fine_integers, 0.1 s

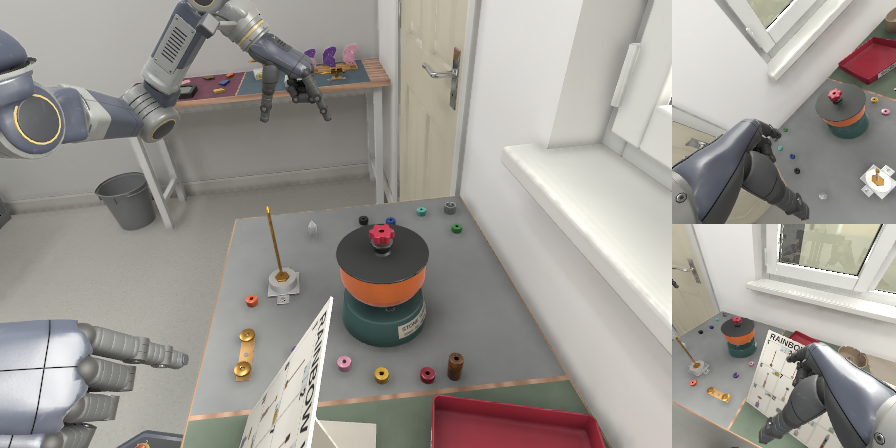R 382 -78 322, -13 48 -87, 97 26 0, 72, tips 15 -12 123, 16 105 124, 6 43 74, -10 40 66, -21 39 60. L 411 450 324, 0 0 -100, -100 0 0, 72, tips 15 12 123, 15 -105 124, 6 -43 74, -10 -40 66, -21 -39 59. Base. Camera 618 -233 585, -18 79 -58, 98 16 -8
38224,-7842,32208,-16407,-21395,-4425,7174,1508,-1229,12299,1564,10546,12383,631,4343,7416,-1010,4001,6583,-2100,3878,5959,41119,45018,32403,22186,-22192,1,7175,1514,1231,12299,1517,-10545,12367,611,-4344,7449,-966,-4043,6645,-2117,-3921,5949,0,0,0

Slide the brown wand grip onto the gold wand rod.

38192,-8047,32202,-16407,-21394,-4425,7158,1492,-1201,12307,1645,10563,12424,658,4343,7394,-1020,4009,6582,-2063,3878,5938,41084,44813,32502,22195,-22200,5,7200,1506,1204,12307,1503,-10570,12415,662,-4336,7392,-965,-4044,6682,-2087,-3858,5941,122,627,-110
